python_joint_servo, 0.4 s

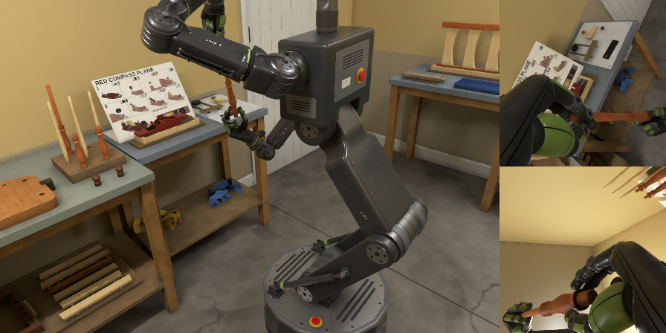R joints 45 11 -109 69 -109 -90 -40, 399 43 945, -5 16 99, 82 58 -5, 23, tips 15 22 124, 24 59 125, 6 60 125, -10 40 66, -22 39 60. L joints 126 44 -81 115 105 -83 35, 378 102 1210, 1 10 -100, -77 64 5, 0, tips 15 -51 120, 25 -49 123, 4 -51 124, -10 -43 56, -22 -42 51. Torso joints 410. Base. Camera -587 1014 1443, 61 -64 -48, -75 -66 -7
right.servo_j([0.779, 0.187, -1.904, 1.199, -1.908, -1.570, -0.702])
right.gripper.move(0.023)
right.move_thumb(0.015, 0.022, 0.124)
right.move_index(0.024, 0.059, 0.125)
right.move_middle(0.006, 0.060, 0.125)
right.move_ring(-0.010, 0.040, 0.066)
right.move_little(-0.022, 0.039, 0.060)
left.servo_j([2.193, 0.774, -1.415, 2.004, 1.830, -1.450, 0.616])
left.gripper.move(0.000)
left.move_thumb(0.015, -0.051, 0.120)
left.move_index(0.025, -0.049, 0.123)
left.move_middle(0.004, -0.051, 0.124)
left.move_ring(-0.010, -0.043, 0.056)
left.move_little(-0.022, -0.042, 0.051)
torso.move(0.410)
base.move(0.000, 0.000, 0.000)

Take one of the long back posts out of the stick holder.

right.gripper.move(0.004)
right.move_thumb(0.016, 0.039, 0.121)
right.move_index(0.022, 0.052, 0.123)
right.move_middle(0.006, 0.052, 0.122)
right.move_ring(-0.010, 0.040, 0.064)
right.move_little(-0.021, 0.039, 0.058)
left.servo_j([2.195, 0.772, -1.416, 2.003, 1.829, -1.453, 0.616])
left.move_thumb(0.018, -0.068, 0.110)
left.move_index(0.021, -0.040, 0.119)
left.move_middle(0.005, -0.039, 0.117)
left.move_little(-0.021, -0.041, 0.051)
